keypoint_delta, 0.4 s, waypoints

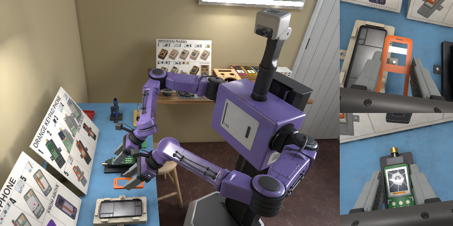R -178 784 798, -61 79 -7, -11 0 99, 44. L -106 741 634, -68 73 -7, -10 0 99, 47. Base. Camera 848, 4 56 83, 100 -7 0

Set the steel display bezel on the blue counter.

R500503500499500510501500490 L500500500501499491499499509 B500500500
